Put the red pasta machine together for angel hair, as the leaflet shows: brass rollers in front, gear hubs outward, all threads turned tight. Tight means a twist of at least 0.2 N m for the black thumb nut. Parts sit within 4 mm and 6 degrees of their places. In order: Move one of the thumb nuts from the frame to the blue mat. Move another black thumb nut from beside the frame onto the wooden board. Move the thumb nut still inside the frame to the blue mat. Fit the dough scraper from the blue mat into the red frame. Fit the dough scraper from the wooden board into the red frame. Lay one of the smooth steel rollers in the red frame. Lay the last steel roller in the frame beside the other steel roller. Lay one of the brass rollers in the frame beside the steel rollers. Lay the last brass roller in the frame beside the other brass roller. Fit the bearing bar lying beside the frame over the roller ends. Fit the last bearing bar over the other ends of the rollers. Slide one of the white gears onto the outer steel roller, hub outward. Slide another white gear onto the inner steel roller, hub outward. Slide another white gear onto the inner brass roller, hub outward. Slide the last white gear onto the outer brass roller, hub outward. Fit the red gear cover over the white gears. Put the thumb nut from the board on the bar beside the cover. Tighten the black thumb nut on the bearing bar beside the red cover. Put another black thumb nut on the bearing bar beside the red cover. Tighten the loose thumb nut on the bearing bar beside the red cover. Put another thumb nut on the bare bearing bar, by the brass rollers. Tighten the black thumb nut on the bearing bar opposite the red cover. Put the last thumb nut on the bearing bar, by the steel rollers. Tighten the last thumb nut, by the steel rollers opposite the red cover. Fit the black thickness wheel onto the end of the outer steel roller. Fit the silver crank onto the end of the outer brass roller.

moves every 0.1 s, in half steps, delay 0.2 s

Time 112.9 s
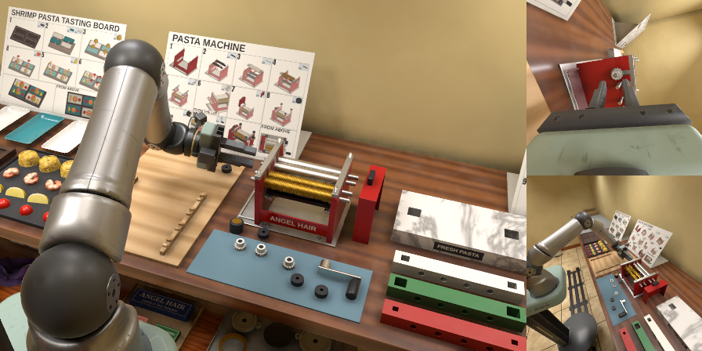C536 R494670499597522490521403484030e445591449

R467498474535460542500
R468500467535464544500
R472502457534470549500
R480506445528478554500
R488510434524484559500
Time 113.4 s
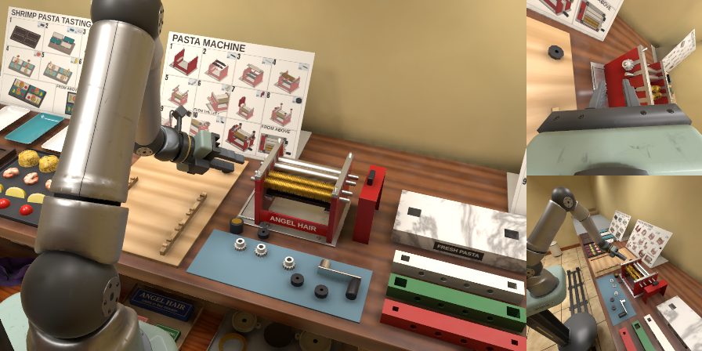C536 R484669492576553538564429470030e450562429

R497514422520494563500e567450406
R505518414514500566500e568462405
R512524415502504565500e564474412
R512528418487506560500e556484426
R517532433471506545500
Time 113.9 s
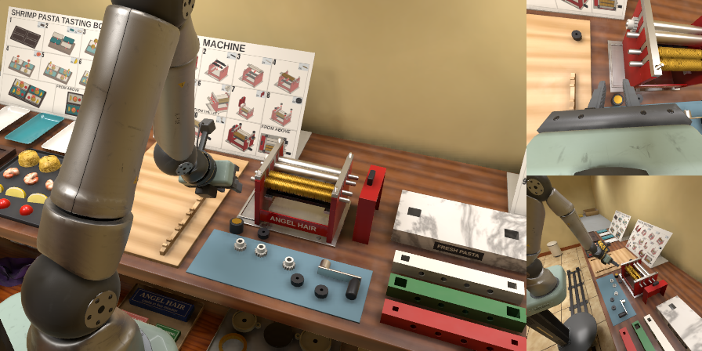C536 R483673471534576555593482467030e465546405

R516534451463504531500
R511528471464502521500
R511522480465500514500
R509520484466498509500e444518562
R509520484468498508500e462524558
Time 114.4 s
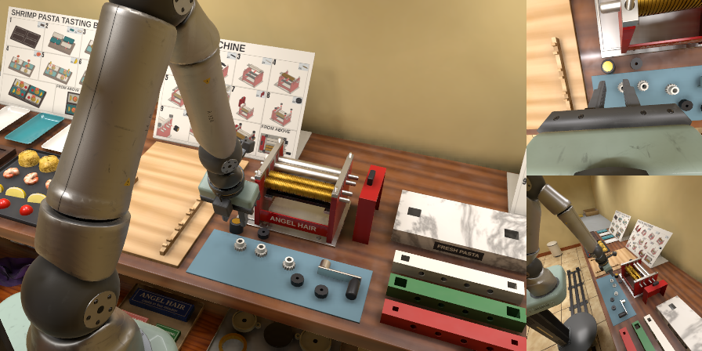C536 R485681456507596529593504464030e466544400

R512522478465500508500e470532560
R508518486470500505500
R506510494484500502500
R501502499
hold
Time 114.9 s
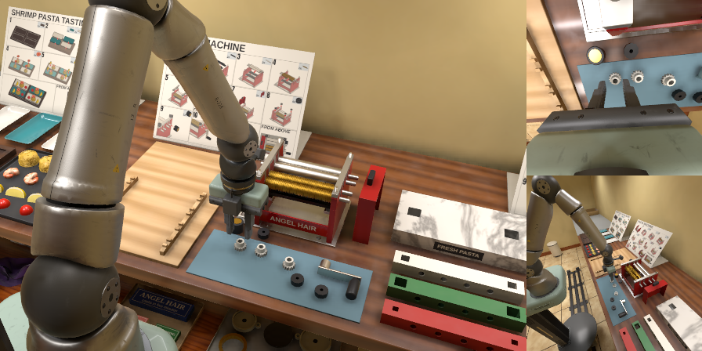C536 R488686451500600500593500464030e455550415

hold
R500514500
R501526499501498501500
R501530499
R500526500
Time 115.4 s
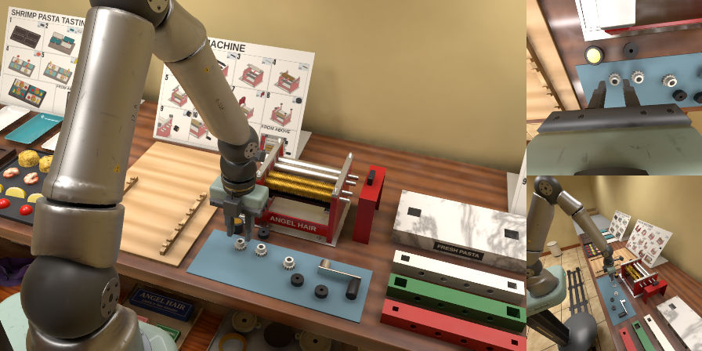C536 R488688451500600500594500465030e455551417

R499516501
hold
hold
R500500500500500500470
R500500500
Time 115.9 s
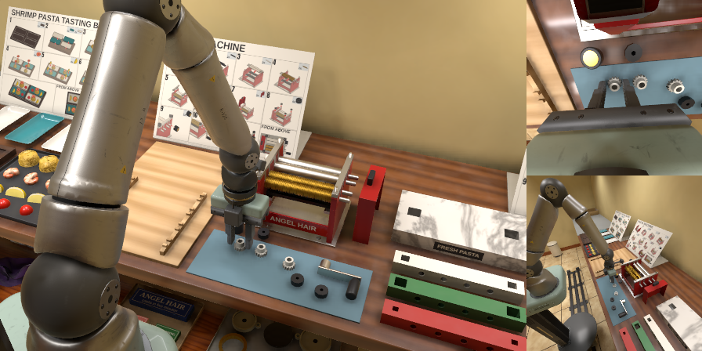C536 R488693451499600500594501465030e458554420

hold
hold
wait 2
R496474504498500496500
R489450509497500492500
R472448521491500478500e412480494
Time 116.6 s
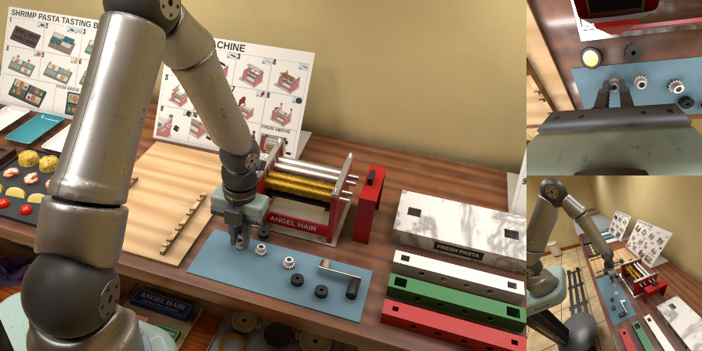C536 R488692451500600500594500465016e458554420

R460460534486500465500e384496509
R462468549482500452500e368520526
R483476564476500438500e356558550
R502482579473500427500e345600571
R509482583471498420500e351632573
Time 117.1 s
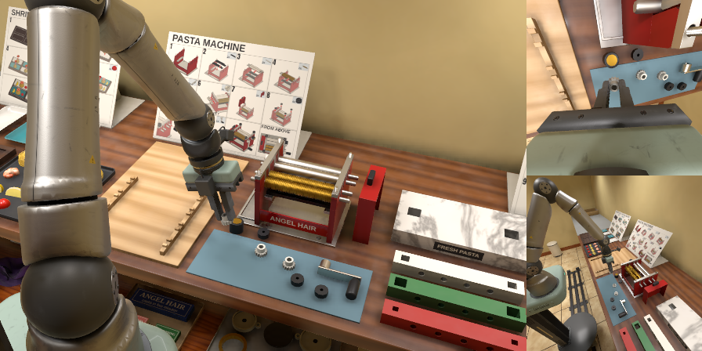C536 R480680460530595489589468467016e433552420

R513480582471498420500e372656568
R518480583473498421500e404674563
R525480584473498421500
R540478580473498424500
R548480568477500437500
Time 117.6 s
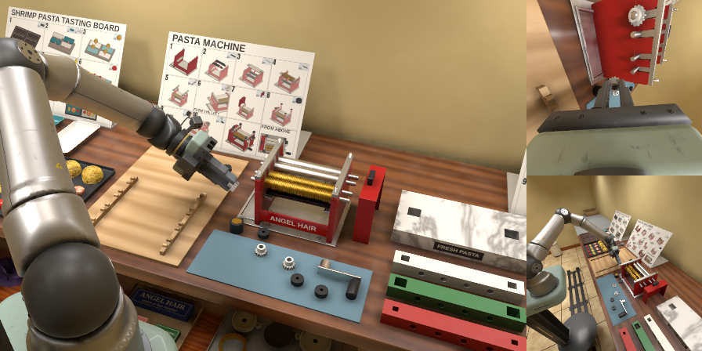C536 R483674483583546469543411484016e399587437

R548486548482500455500
R537492527488498472500
R520498511
hold
R501502501500500500500
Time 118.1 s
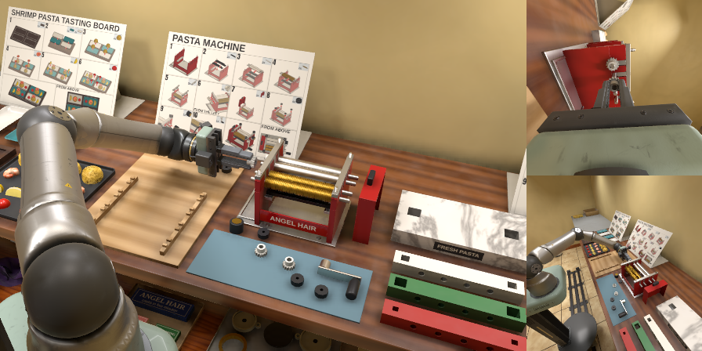C536 R494670497594500466500400500016e402622448

hold
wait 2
R501500499
R503500497
R507500496
R510500496
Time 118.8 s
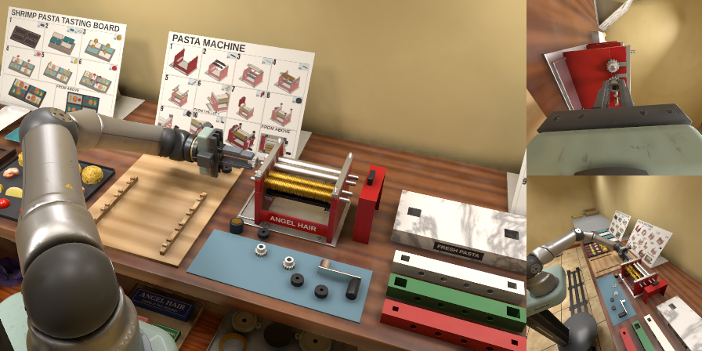C536 R494670497594500466500400500016e402623448

R510500496
R510500496
R510500496
R508500497
R508500497
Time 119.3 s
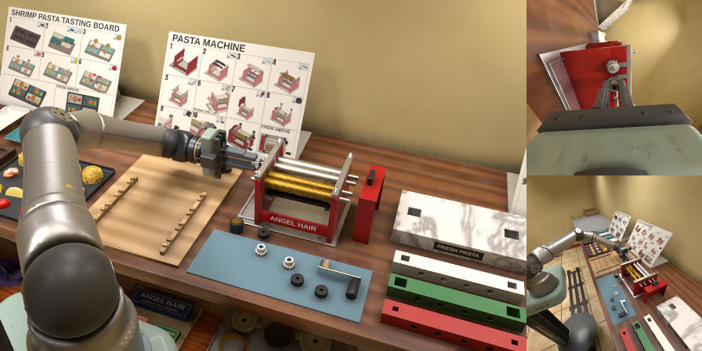C536 R496670496594500466500400500016e403623448

R508500497
R508500497
R508500497
R510500496
R510500496
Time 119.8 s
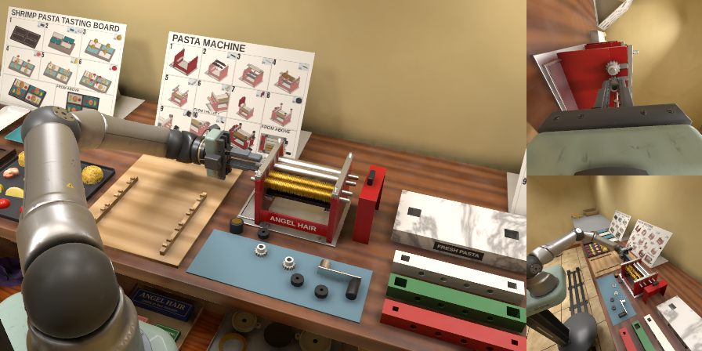C536 R499670495594500466500400500016e403623448

R508500497
R507500498500502500500
hold
R500500500
hold
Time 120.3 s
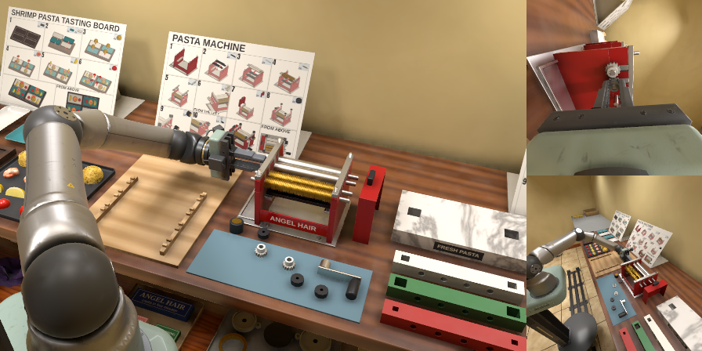C536 R501670494594500466500400500016e404623449

R500500500500500500511
hold
hold
hold
hold
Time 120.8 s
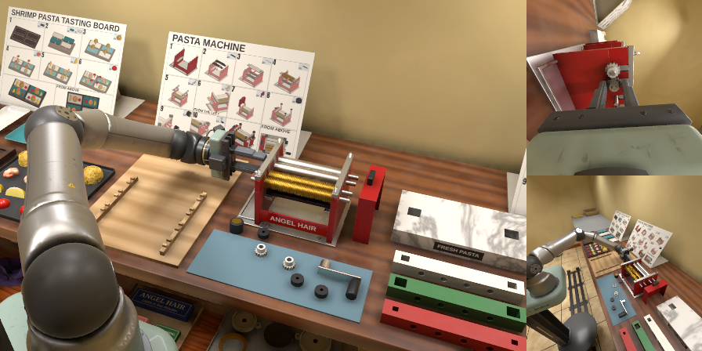C536 R501670494594500465500400500027e404623449

hold
R472502501503500506500
R443506493506500517503
R434516454515500539500
R440528412524500564500
R445534392530500578500
R453538392530500584500
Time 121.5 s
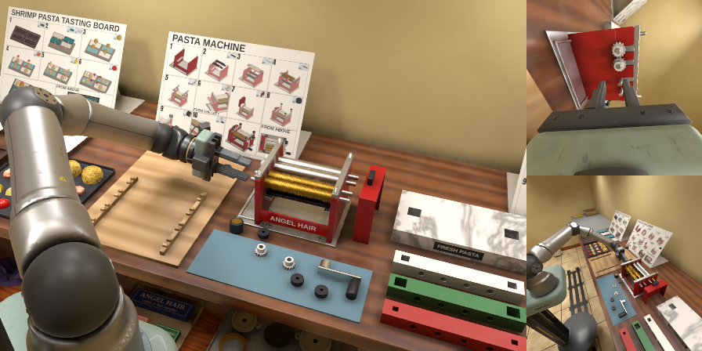C536 R490673487591523467522403492030e398612445

R485538397531502587500
R516534402532504588500e660344439
R536526424529502574500e664390449
R542516447521500556500e649432459
R544514459517500546500e642458461
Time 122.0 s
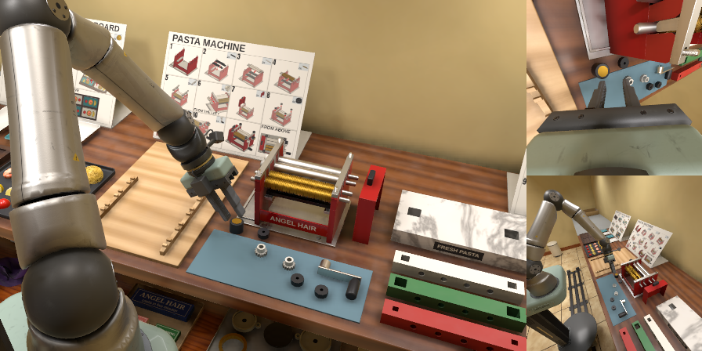C536 R486682459545588483582452469030e417563428

R546512461517502543500e639472458
R543508464517502541500e628482456
R536506471512500534500e606492460
R521504484506500520500e562498476
Re520500491
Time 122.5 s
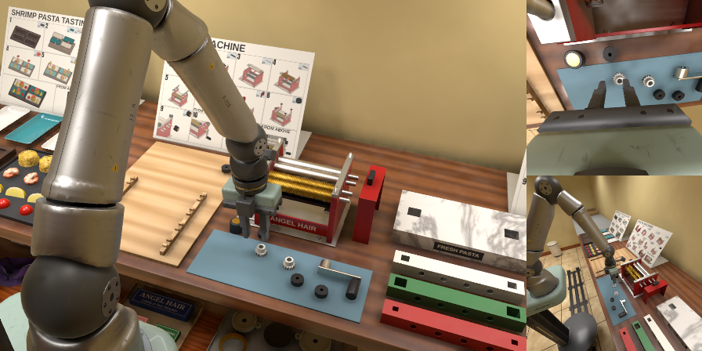C536 R497686448505600498593494465030e454551417

hold
hold
hold
R500514500
R501528499
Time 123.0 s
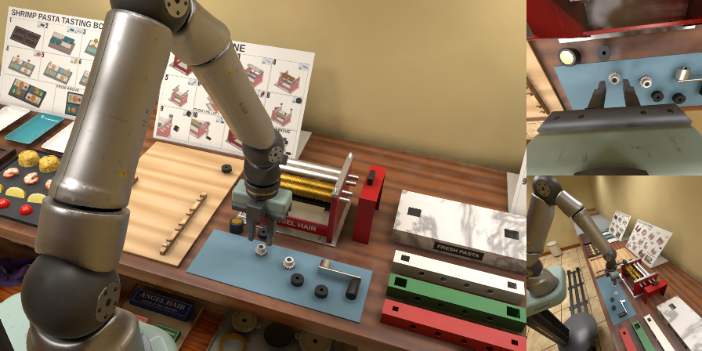C536 R499686447500600500594500465030e462551414

R503530500
R500526500
R500516500501500499500
hold
hold
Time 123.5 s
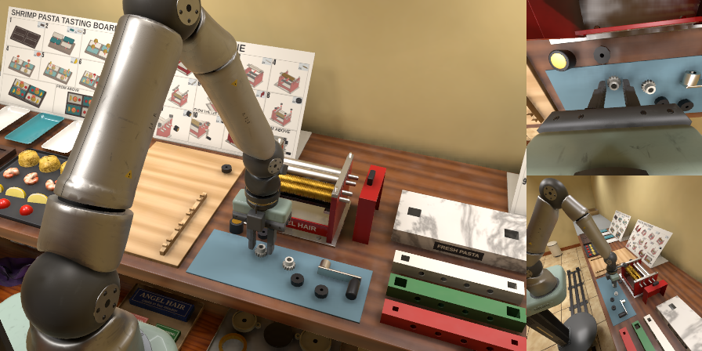C536 R499692447500600500594500465030e465555417

R500500500500500500470
hold
hold
hold
hold
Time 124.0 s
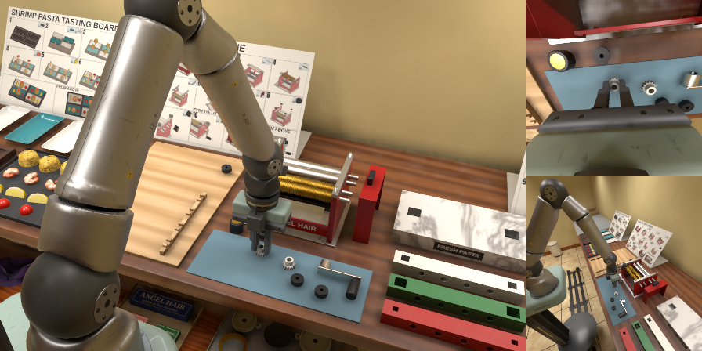C536 R499693447500600500594500465016e465555418

hold
R493474502500500497500
R486450503497500492500
R468450508491500480500e412474497
R454462514486500468500e386486510
R451468522483500459500e370500520
R465478533482500452500e365526537
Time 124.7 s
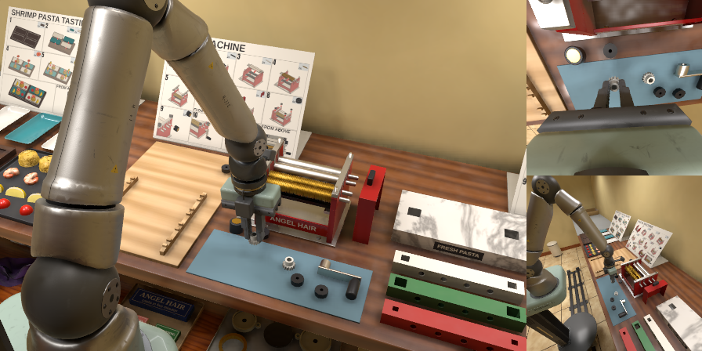C536 R494684448511599496593488465016e455550416

R479486546479500447500e368550549
R484486554476500438500e363578557
R489484564474500429500
R491482574471500423500
R491480577473498421500
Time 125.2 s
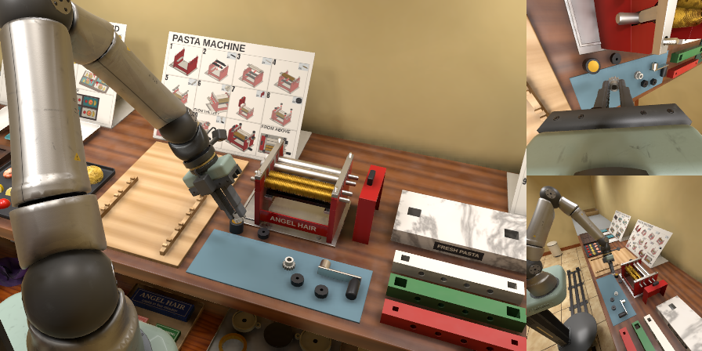C536 R487678459556580479575440472016e419559425

R501478578473498424500
R516476582473500427500
R527480576476500438500
R531486557482500455500
R525492535489500473500
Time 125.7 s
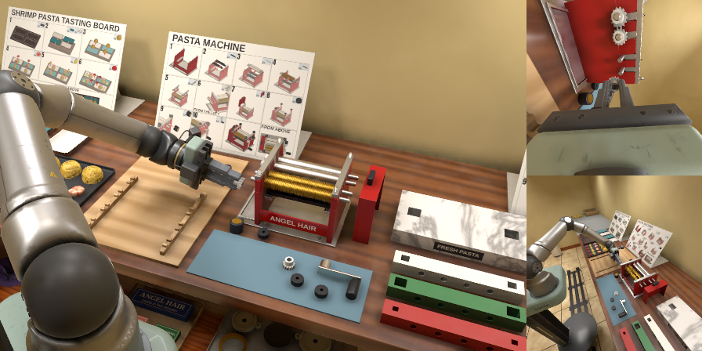C536 R487671481592518466517402493016e393602440

hold
hold
hold
R503502500
hold
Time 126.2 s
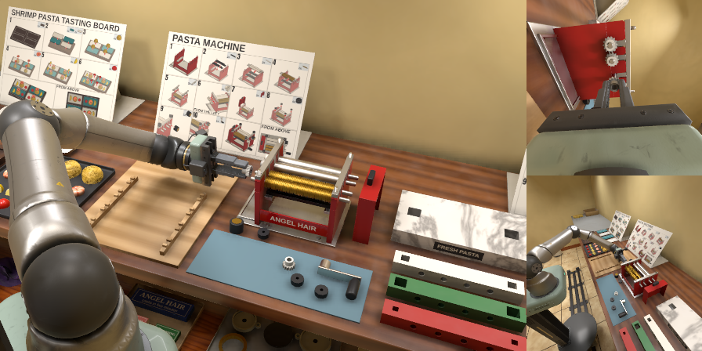C536 R491670487594500465500400499016e396618445

hold
hold
R501502499
hold
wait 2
R503500500499498499500
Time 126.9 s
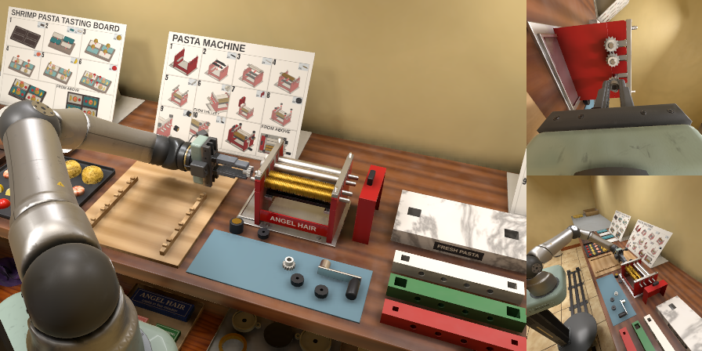C536 R491670487594501465500400499016e396619445

R507498498
R508498497
R508500497
R510500496
R510500496
R510500496
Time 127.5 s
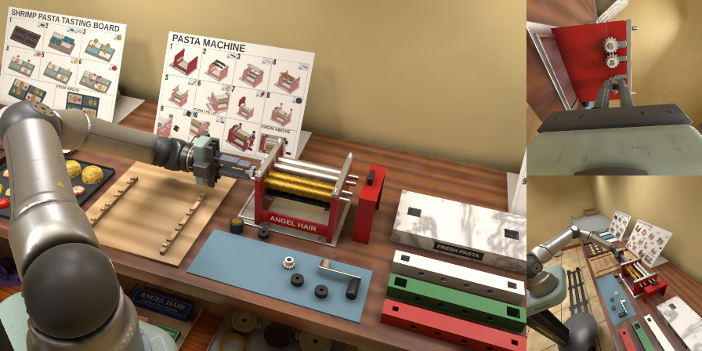C536 R493670487594500466500400500016e396619445

R511500497
R511500497
R510500496
R510500496
R508500497
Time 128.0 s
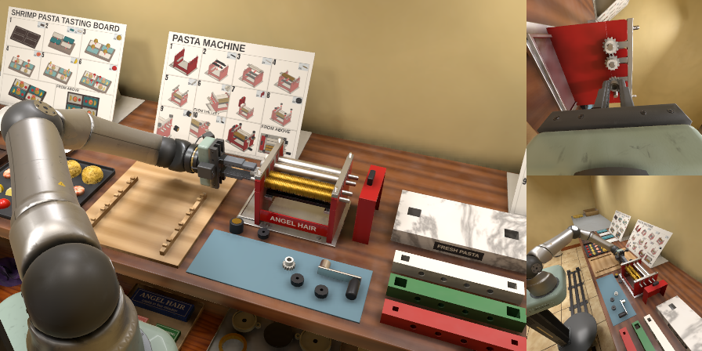C536 R496670486594500466500400500016e397619445

R507500498
hold
hold
hold
hold
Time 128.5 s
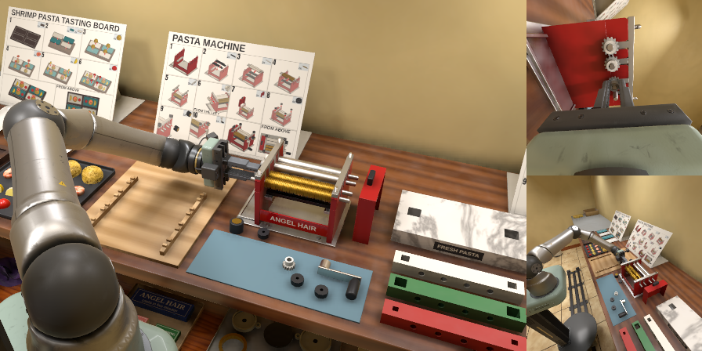C536 R498670485594500466500400500016e398619446

hold
R499498501
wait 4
R500500500500500500511
hold
hold
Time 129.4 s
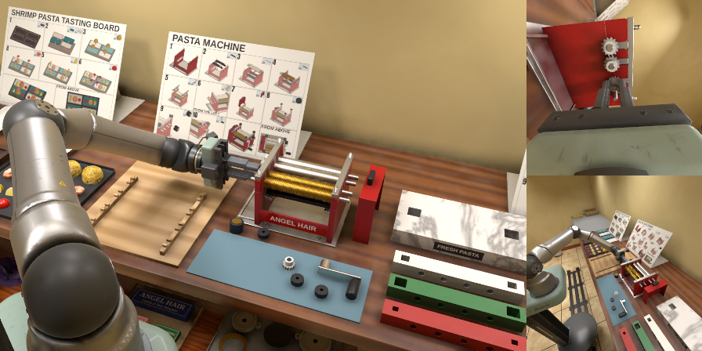C536 R498670485594500466500400500016e398618446

hold
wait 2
R474498498503500506500
R452492490506500514503
R458480452512500534500
R475474413518500553500
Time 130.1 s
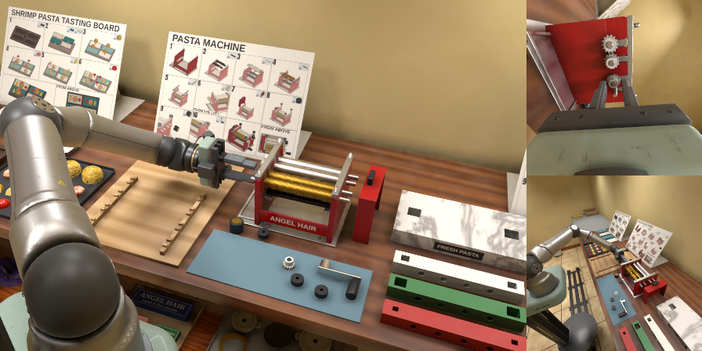C536 R494669485594503466503400499027e396617445

R480470390524502564500e488322420
R483474387526502569500e500336407
R504496391527502576500e549344417
R530520399529502580500e609356435
R546538428526500569500e634396467
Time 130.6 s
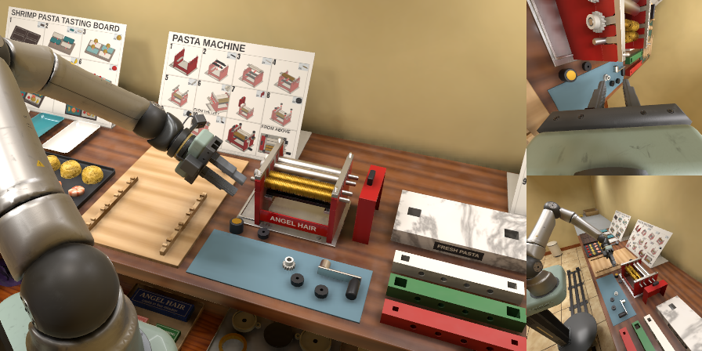C536 R488663459577558472554418480030e392577427

R550546456521500553500e637440492
R553548470515502545500e642466502
R554548472515500542500e643480501
R553546473515500539500e640490498
R550544476514500538500e637502495
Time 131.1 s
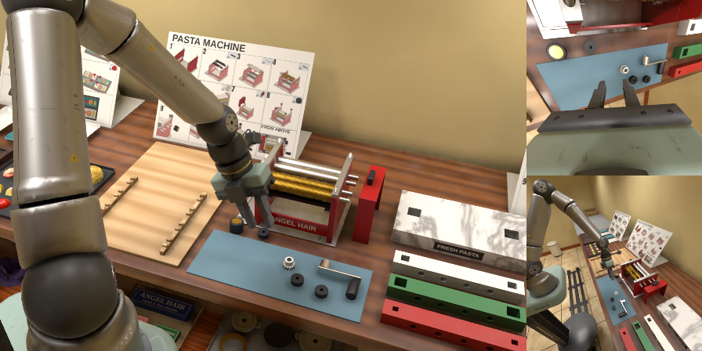C536 R501675444532594488588465467030e426553420

R549540480514500535500e627510488
R541534481512500531500e609514484
R522520488508500518500
hold
hold
